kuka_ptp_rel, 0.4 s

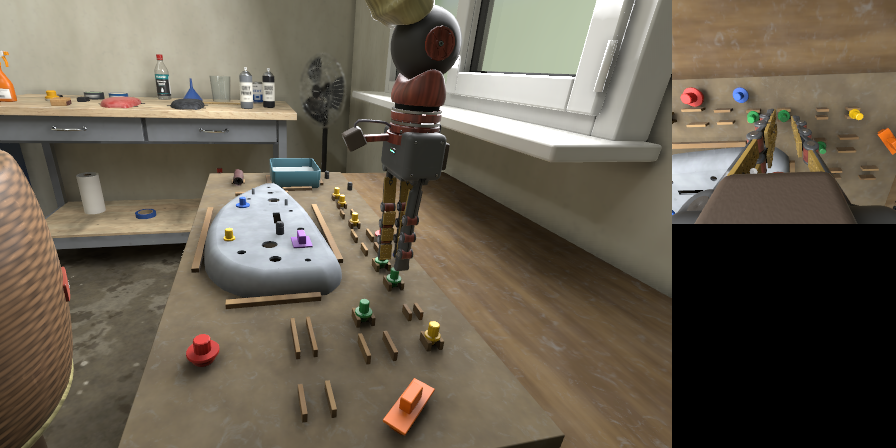R joints 24 31 33 77 1 39 -1, 608 -250 79, 0 1 -100, -39 -92 0, 24. Torso joints 270. Base. Camera 236 -586 326, 56 73 -39, 81 -59 5

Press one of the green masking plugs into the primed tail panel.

PTP_REL {A1 -0.06, A2 0.08, A3 0.12, A4 0.04, A5 0.00, A6 -0.25, A7 0.06}
